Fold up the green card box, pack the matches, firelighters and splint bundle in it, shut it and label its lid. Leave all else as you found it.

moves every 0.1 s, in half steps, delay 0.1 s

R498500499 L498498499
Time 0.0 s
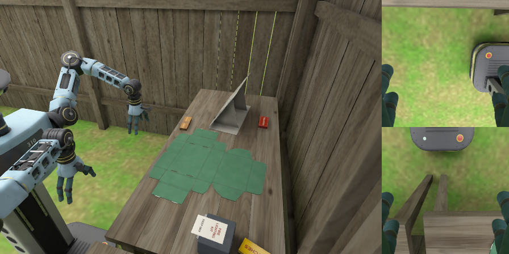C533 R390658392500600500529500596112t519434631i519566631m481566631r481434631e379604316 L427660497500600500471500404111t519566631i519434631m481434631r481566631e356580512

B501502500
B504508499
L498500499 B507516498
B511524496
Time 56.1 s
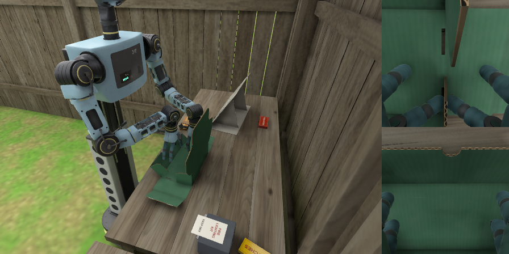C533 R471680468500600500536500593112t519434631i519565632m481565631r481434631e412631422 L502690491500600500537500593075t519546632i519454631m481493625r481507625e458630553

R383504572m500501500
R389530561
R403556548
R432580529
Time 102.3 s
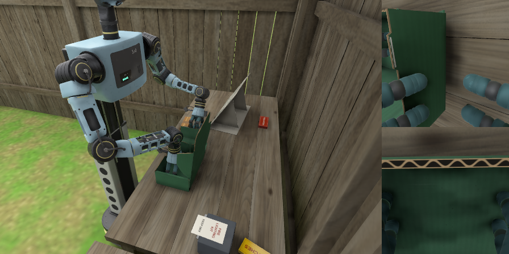C533 R478697448500600500533500594112t519434631i519565631m481565631r481434631e415626407 L503677505481583448528555579032t519524609i519476609m481476609r481524609e453620578

Rm500496501 L468516416488500503500
Rt500505501i500493503 L470510415486500504500
Ri500494503 L472506419486500504500m500500501
L474504424487500506500i500500501
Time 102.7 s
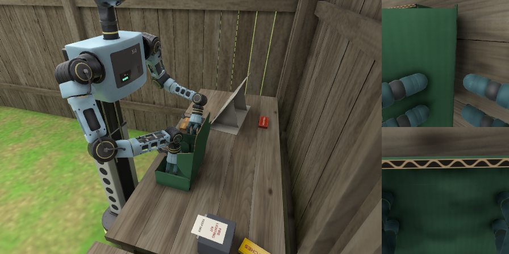C533 R478697448500600500533500594112t519434631i519566631m481566631r481434631e415626407 L499680492480579442526561574032t519524609i519476608m481476608r481524609e452624572

L474504430489500505500
Rr500507503 L480510443504500498500m500500501
L484520459523500492500
L491532473542500486500e514514461
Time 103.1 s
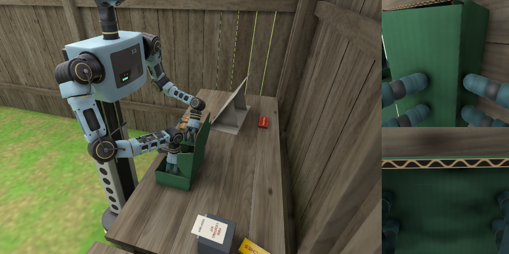C533 R477697448500600500533500594112t519434631i519566631m481566631r481434631e415626407 L495681482479577440526564573032t519524609i519476609m481476609r481524609e451627566

Rm500496502 L496544485559500479500
L499552492566500476500
Rr500507502 L501556497566498476500
Rt500503502 L503554501558490482500
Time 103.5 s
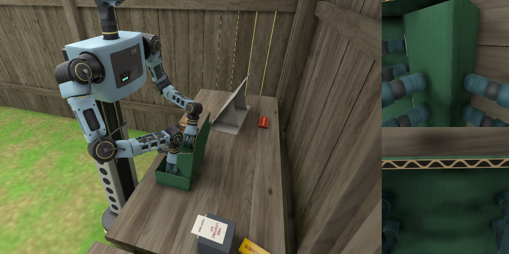C533 R477697448500600500533500594112t519435631i519566631m481566631r481434632e415627407 L494687480486591461530541586032t519524609i519476609m481476609r481524609e454629560

Rm500495502 L504548505546478487500t500500501r500499501
Ri500492502 L503540507534464494500i500501500
L504532509527452497500m500501500
Rr500506502 L506528515524458496500
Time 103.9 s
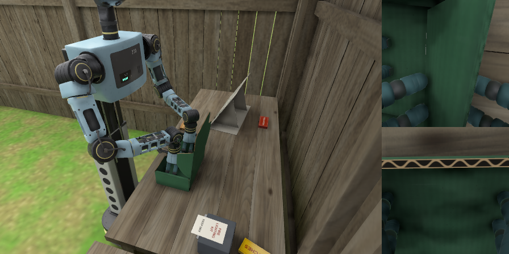C533 R477697448500600500533500594112t518434632i519566631m481566631r481434631e415627407 L495696481496599489521512597032t519524609i519476609m481475609r481524609e456631551

L506522519523474492500
L508518518519488494500
Rt501503501 Lm500502500
Ri500493503
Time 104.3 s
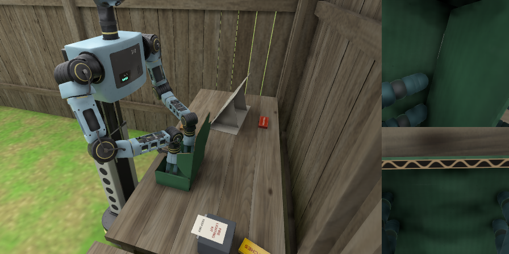C533 R477697448500600500533500594112t518434632i519566631m481566631r481435631e415627407 L495699483500600500507500600031t519524610i519476609m481475609r481524610e455632547

hold
Rr500505502 Lm500503500r500501500
Rt500503500
Lt500496500i500504500m500502500r500496500
Lt500492499i500507499r500492499
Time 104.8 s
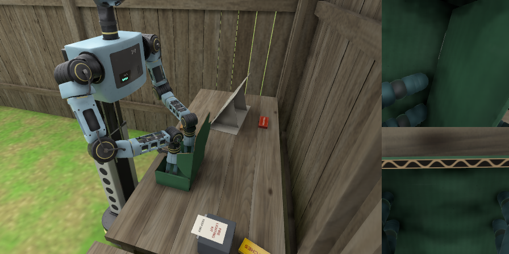C533 R477697448500600500533500594112t519434631i519566631m481566631r481434631e415627407 L496699483501600501506498600031t519524610i519476609m481475609r481524610e456632547

Lt500495497i500507496m500508497r500493496
Ri500492503 Lt500493494i500511492m500515492r500488492
Lt500492492i500515488m500521487r500485488
Rt500502502 L502506504i500512491r500488491
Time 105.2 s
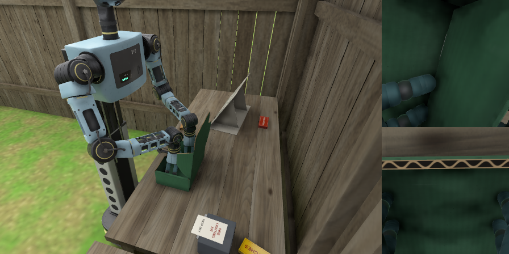C533 R477697448500600500533500594112t519434630i519566631m481566631r481434631e415627407 L496699483501600502506498600016t519518607i519486605m481477608r481514605e456632547

L502506504t500489493i500510495m500520487r500490494
Rr500505502 L500508504t500489493i500507498m500518488r500494498
L500510504t500489494i500505500
Rm500495502 L501514502m500515489
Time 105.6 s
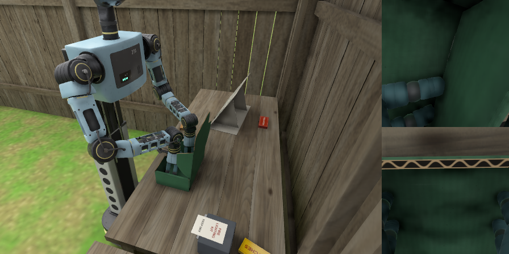C533 R477697448500600500533500594112t519434631i519566631m481566631r481434631e415627407 L496700484501600502507498600006t519515606i519493602m481484607r481506601e456632546

L501518502
Rt500503501 L501520502t500492495m500513490r500497499
L501524502t500493495i500504497r500498500
Li500503498
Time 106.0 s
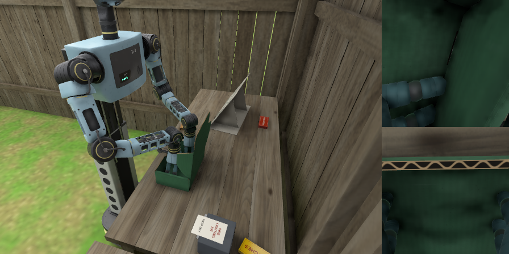C533 R477697448500600500533500594112t518434631i519566631m481566631r481434631e415626407 L496700484501600502507498600004t519514606i519494602m481484607r481505601e456632546

L499524503m500512491
Lt500493496
L499524503
Rr500505501
Ri500493502
Lt500494496i500502499m500511492r500499501
L499526503500498500500t500495497i500500501m500509494r500501502
Rr500504502 Lt500496498i500499502m500508495r500502503
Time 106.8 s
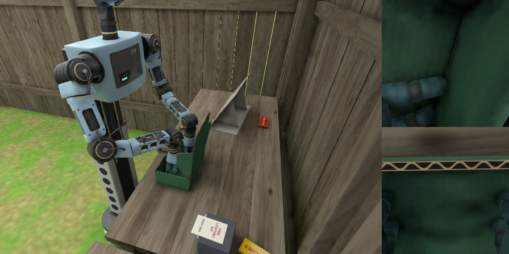C533 R477697448501600500533500594112t518434631i519566631m481566631r481434631e415627407 L496700484501600502507498600004t519515606i519494602m481485607r481506601e456632546

L500526504502498499500i500498502m500507495
Rt501503500 L501528506r500502502
L501528506504496500500t500496499m500506496
L501528506t500497499i500499501
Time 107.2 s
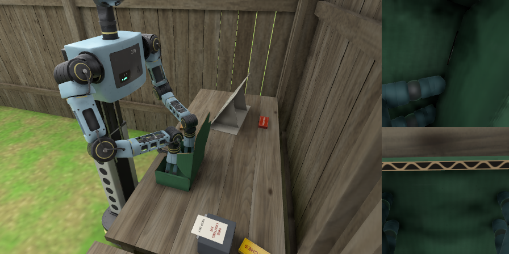C533 R477697448501600500533500594112t518434631i519566631m481566631r481434631e415627407 L496700484502600503507497600006t519515606i519492604m481484607r481508604e456632546

Ri500494503m500496501
Rt500503502 L501526506502498499500m500506496
Li500499500r500501500
hold
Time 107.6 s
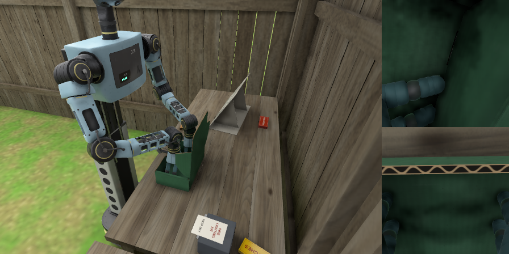C533 R477697448501600500533500594112t519434630i519566631m481566631r481434631e415627407 L496701484502600505507495600007t519515606i519492604m481484607r481508604e456632545

hold
Ri500493502 Lt500498499m500505497
L501524506t500499500m500502499
Rm500496502 L501522506t500501500m500499500
Rt501503501 L501518506t500503500i500497500m500497500r500503500
L500498504t500505500i500495500m500496500r500505500
L500472504501502502500t500510503i500486504m500491503r500514504
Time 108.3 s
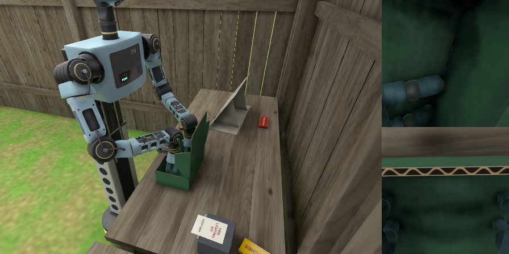C533 R477697448500600500533500594112t518434631i519566631m481566631r481434631e415627407 L496701484502600505506495600009t519516607i519491604m481482608r481509604e456632545

L496434502497514503500t500508503i500486505m500490504r500513505
Rr500503502 L495398498493528503500i500488505m500491504r500512505
L491378499492536506500m500497501
Rr500504502 L493374505489536509500t500501501i500496502m500500499r500504502e516492526
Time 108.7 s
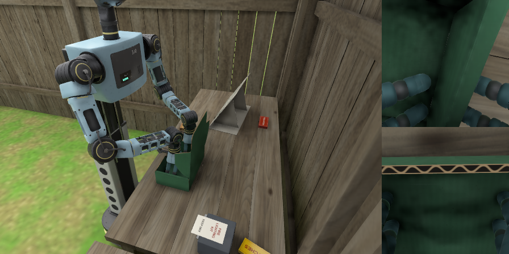C533 R477697448500600500533500594112t519434631i519566631m481566631r481434631e415627407 L496693484502600504512496599032t519525610i519477609m481473611r481522609e457632548

L497394519485512520500m500501499
L503420532482482529500
Rt500503501r500504501 L507442543481458537500
L512454549481444541500e483498520
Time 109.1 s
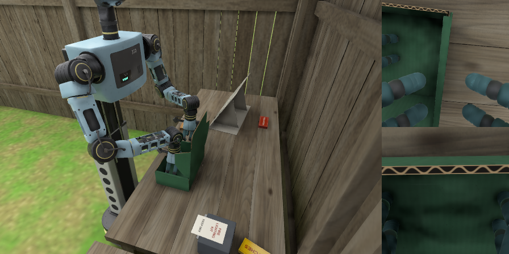C533 R477697448500600500533500594112t519434631i519566631m481566631r481434631e415627407 L495675486494600496520505598036t519526611i519474610m481474611r481526610e458631552

L511460552480440544500e495492539
L514462553480438544500e507482558
Rt500503502 L515464550480436544500e515476570
L522468545481436543500e517470575
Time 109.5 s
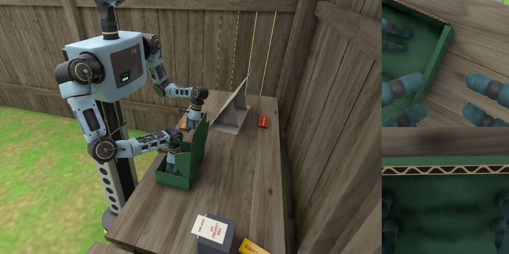C533 R477697448500600500533500594112t519434631i519566631m481566631r481434631e415627407 L496668494475595480487517598036t519526611i519474610m481474611r481526610e456630557

L529476538480436544500e513474560
Ri500494502 L540482526479436542500e505486533
L547490519479436542500
L554496514479436542500
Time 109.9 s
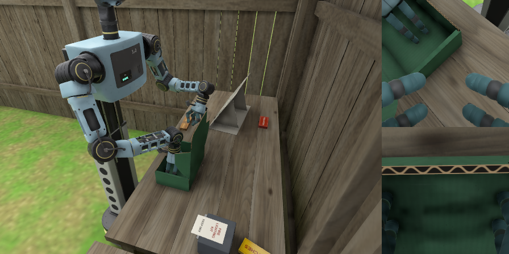C533 R478697448500600500533500594112t519433631i519566631m481566631r481434631e415626407 L500664500465584459449519584036t519526611i519474610m481474611r481526610e458626567

Rt499504501 L555500511479436542500
Ri500495502 L555502511481436541500
Rm500497501 L555502511481436541500
L552502510482440540500
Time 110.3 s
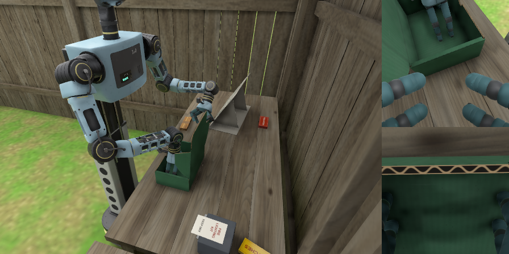C533 R477697448500600500533500594112t518434631i519566631m481566631r481434631e415627407 L509663502465570437420512559036t519526611i519474610m481474611r481526610e457627565

Rt500504501r500505502 L537502506487456530500
L522500501492474517500
L508500499
L502500499
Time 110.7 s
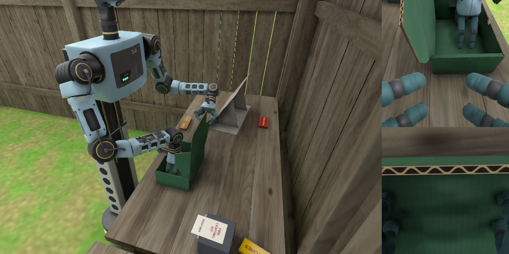C533 R477697448500600500533500594112t518434631i519566631m481566631r481434631e415627407 L516663503472558424406500535036t519526611i519474610m481474611r481526610e457628562

hold
Rt500503502
Lr500501501
Lt500505507i500495507m500495507r500505507
Lt500517516i500482516m500483516r500518516
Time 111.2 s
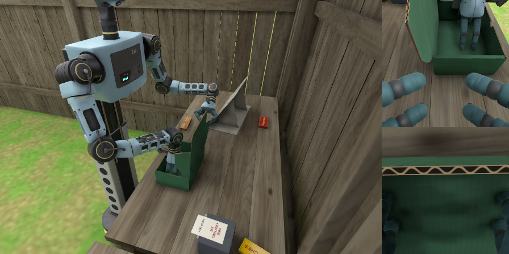C533 R477697448500600500533500594112t518434631i519566631m481566631r481434631e415627407 L516663503473558423406500533036t519526611i519474610m481474611r481526611e457628562

Lt500530520i500469520m500469520r500531520
Lt500534513i500469515m500469515r500531515
Rt501504501 Lt500523506i500474507m500474507r500526507
hold
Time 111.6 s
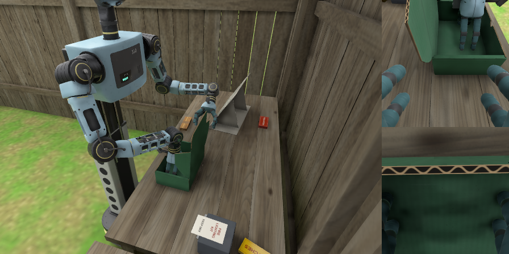C533 R477697448500600500533500594112t518434631i519566631m481566631r481434631e415627407 L516663503473558423406500533089t519554631i519448630m481449630r481552630e457628562

Lt500504500
hold
Ri500495502 L498500494
L483500477
L466500460
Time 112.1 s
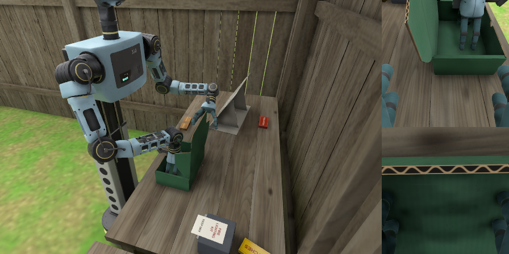C533 R477697448500600500533500594112t519434631i519566631m481566631r481434631e415627407 L516663503473558423406500533111t519566631i519434631m481434631r481566631e457628562

L447500462
Rt500504501 L435500476
L426500495
L422500505
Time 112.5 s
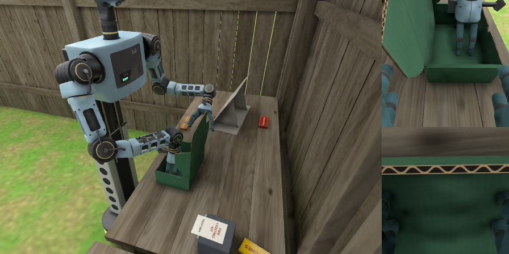C533 R477697448500600500533500594112t519434631i519566631m481566631r481434631e415627407 L509663498473558423406500533111t519566631i519434631m481434631r481566631e451629561

L418500502
Rt500503502 L419500489e425494504
L427500468i500503501
L439500448500500500500
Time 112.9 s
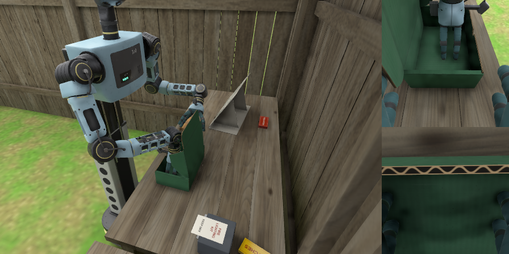C533 R477697448500600500533500594112t519434631i519566631m481566631r481434631e415627407 L497663499474558423405500533111t519566631i519431630m481434631r481566631e439629564

L451500432500494500500i500507503
L464500422500486500500i500508503
L478500414500480500500i500509504
Rt499504501 L493500412500474500500i500509503
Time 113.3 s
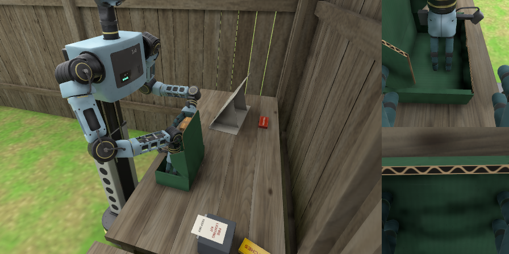C533 R477697448500600500533500594112t519434631i519566631m481566631r481434631e415627407 L489663490477558422404500529111t519566631i519430629m481434631r481566631e431628561

L503500411500472500500
L515500413500468500500i500507503
L526500424500470500500
Rt500504502 L531500436500472500500i500502501e492506445
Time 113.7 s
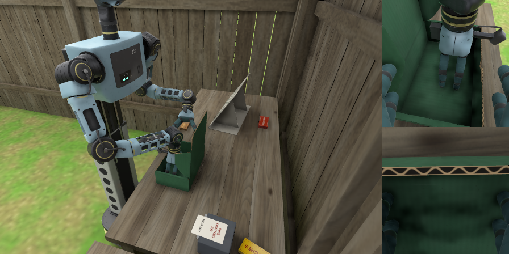C533 R477697448500600500533500594112t518434631i519566631m481566631r481434631e415627407 L488663478487558419401500516111t519566631i519437632m481434631r481566631e426629553

L533500451500478500500i500499500
L533500464500486500500i500498499
Rr500505501 L527500476500492500500i500496499
L520500487i500495498
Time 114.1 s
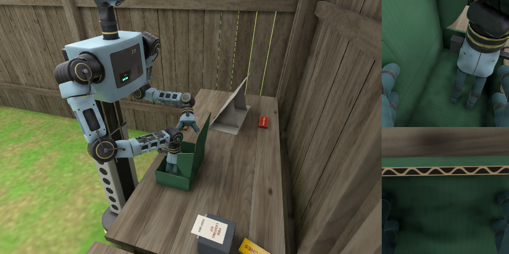C533 R477697448500600500533500594112t518434631i519566631m481566631r481434631e415627407 L493663468499558418400500501110t519566631i519440633m481434631r481566631e425630546

L516500491i500494498
L506500498i500493497
Rr500504502 L469502520500510500500i500493497
Rt501503501 L428502544500520500500i500492497
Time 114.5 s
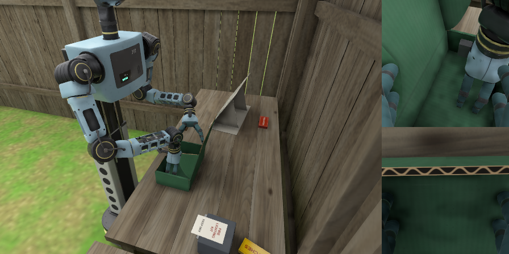C533 R477697448500600500533500594112t518434631i519566631m481566631r481434631e415627407 L496663466501558418400500499111t519566631i519438633m481435631r481566631e427631544

L393502565500526500500
L385500571500528500500i500495498e430460571
Rr500504502 L412500553500522500500
L447500529i500499499
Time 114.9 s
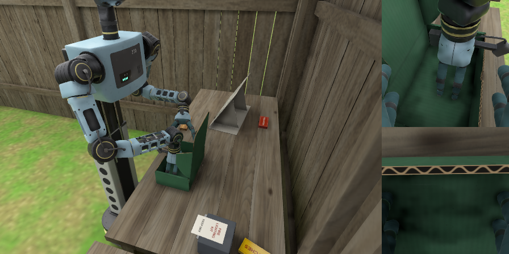C533 R477697448500600500533500594112t519434631i519566631m481566631r481434631e415627407 L483663475492558419400500510111t519566631i519431630m481434631r481566631e419627553

Li500502501
L493500503i500503502
Li500503502
hold
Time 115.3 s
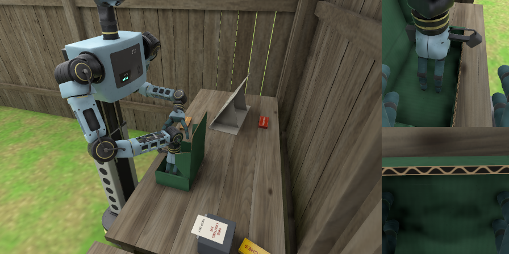C533 R477697448500600500533500594112t519434631i519566631m481566631r481434631e415627407 L476663478487558419401501516111t519566631i519431630m481434631r481566631e415624557

Li500502500
Li500501500
Rt500503501 L502502499
hold
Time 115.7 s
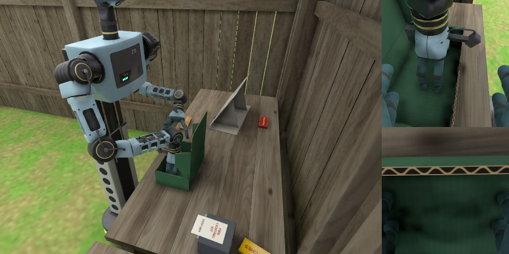C533 R477697448500600500533500594112t519434631i519566631m481566631r481434631e415627407 L476663479487558419401500516111t519566631i519434631m481434631r481566631e415624557

Rm500496502
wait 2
R495470498t500513500i500487500m500487500r500513500 L480494528500494500500
R495424498t500512500m500488500r500512500 L462486560500490500500
R497380499 L465470587500498500500
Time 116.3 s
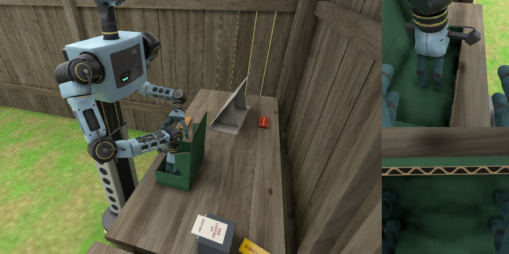C533 R477695448500600500533500594103t519441632i519560632m481561632r481440632e415627407 L475662480488558419401500514111t519566631i519434631m481434631r481566631e414624557

R492362497500504500500t500504501i500493501m500493501r500507501 L482458601500512500500
R477376488503518503500t500517501i500474501m500474501r500526501 L505448607500526500500e529486564
R459402476506532504500t500504501i500494501m500494501r500506501 L521442609500534500500
R438430461511550506500t500511500i500484500m500484500r500516500 L529440607500538500500
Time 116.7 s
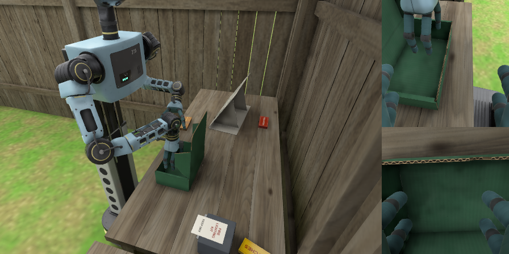C533 R475676447500600501538499593074t519454633i519544633m481544633r481456633e414625402 L472656496484558420402500520111t519566631i519434631m481434631r481566631e410617567

R421454449514564507500t500491499i500513498m500512498r500487498 L529442603500538500500
R410466443515572509500t500492498 L521456574500530500500
R406472438517576508500m500513498 L512474543
R408476433517576508500t500496499
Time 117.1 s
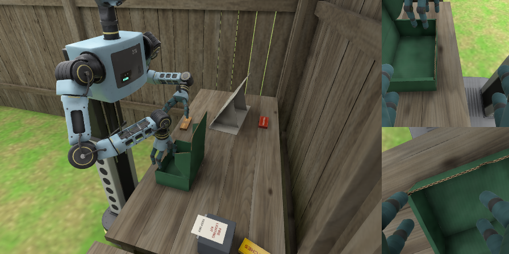C533 R464668440498600509566494575084t519449632i519549632m481549632r481451632e402624397 L476648511469558424407500538111t519566631i519434631m481434631r481566631e420617576

R411480425517576508500e374458465
R419482417515576509500e376446469
R425484410515576509500e379434471
R430484408515576509500e384426478
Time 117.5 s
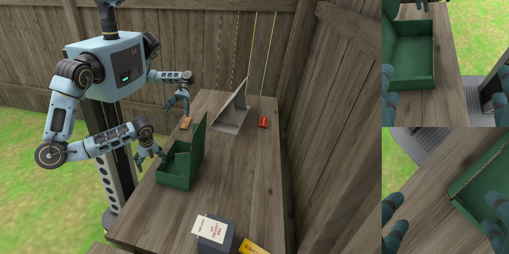C533 R451665428500598519591492540090t519446631i519553631m481553631r481447631e382618391 L477647512468558425408500540111t519566631i519434631m481434631r481566631e422617578

R431486406515576509500e389422489
R433486405517576508500e393428509
R433486405517576508500e399442533
R433486405515576509500
